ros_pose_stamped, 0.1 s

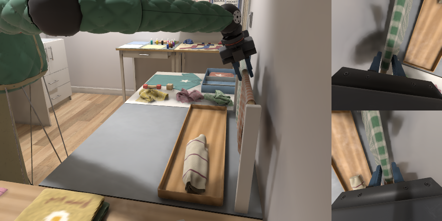R 1044 -131 255, 39 17 -91, 92 -9 38, 28. L 1066 71 255, 35 -25 -90, -92 10 -38, 29. Base. Camera 875 -1063 494, -11 92 -38, 99 12 -1
right_pose: {position: {x: 1.0442, y: -0.1313, z: 0.2545}, orientation: {x: 0.711, y: 0.669, z: 0.203, w: 0.074}}
right_gripper: {position: 0.0279}
left_pose: {position: {x: 1.0662, y: 0.0713, z: 0.2546}, orientation: {x: -0.638, y: 0.738, z: -0.213, w: 0.052}}
left_gripper: {position: 0.0293}
base: {forward: 0.0000, left: 0.0000, turn_left: 0.000}

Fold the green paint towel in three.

right_pose: {position: {x: 1.0433, y: -0.1315, z: 0.2622}, orientation: {x: 0.711, y: 0.669, z: 0.203, w: 0.074}}
left_pose: {position: {x: 1.0655, y: 0.0705, z: 0.2612}, orientation: {x: -0.638, y: 0.738, z: -0.213, w: 0.052}}
base: {forward: 0.0002, left: 0.0000, turn_left: 0.000}
